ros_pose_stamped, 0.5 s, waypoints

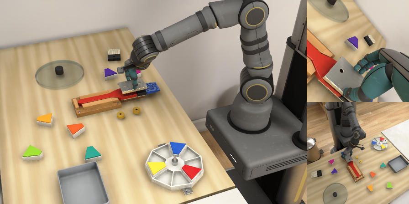R 426 -174 65, 0 0 -100, 0 -100 0, 40, tips 12 15 104, 17 66 105, 3 69 105. Base. Camera 733 853 843, -27 -73 -63, -94 35 0
pose: {position: {x: 0.4263, y: -0.1737, z: 0.0653}, orientation: {x: -1.000, y: -0.002, z: 0.001, w: 0.000}}
gripper: {position: 0.0403}
thumb: {thumb_x: 0.0121, thumb_y: 0.0147, thumb_z: 0.1040}
index: {index_x: 0.0173, index_y: 0.0663, index_z: 0.1053}
middle: {middle_x: 0.0032, middle_y: 0.0689, middle_z: 0.1051}
base: {forward: 0.0000, left: 0.0000, turn_left: 0.000}

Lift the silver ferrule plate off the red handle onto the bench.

pose: {position: {x: 0.3782, y: -0.1111, z: 0.0670}, orientation: {x: -1.000, y: -0.002, z: 0.001, w: 0.000}}
gripper: {position: 0.0257}
thumb: {thumb_x: 0.0136, thumb_y: 0.0306, thumb_z: 0.1007}
index: {index_x: 0.0169, index_y: 0.0553, index_z: 0.1033}
middle: {middle_x: 0.0034, middle_y: 0.0629, middle_z: 0.1041}
